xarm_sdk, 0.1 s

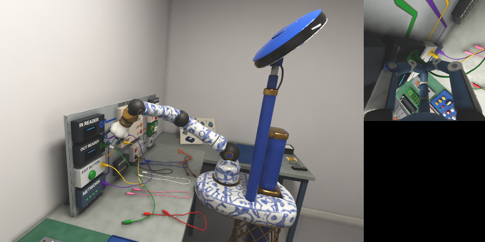R 644 278 295, 56 -1 -83, -83 2 -56, 0, tips 0 -6 130, 8 3 135, -8 3 135. Base. Camera 137 1055 663, 19 -95 -24, -97 -22 8
arm.set_servo_cartesian([643.6, 277.7, 295.5, -146.2, 0.3, -91.0])
arm.set_gripper_position(0)
arm.move_thumb(0.0, -6.4, 129.7)
arm.move_index(7.9, 3.3, 134.7)
arm.move_middle(-7.8, 3.4, 134.5)
base.move(0.0, 0.0, 0.0)

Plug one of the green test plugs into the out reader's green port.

arm.set_servo_cartesian([655.8, 276.4, 296.0, -145.9, 0.3, -91.1])
arm.set_gripper_position(71)
arm.move_thumb(0.0, 4.5, 120.8)
arm.move_index(-16.7, -9.5, 110.2)
arm.move_middle(16.8, -9.3, 110.2)
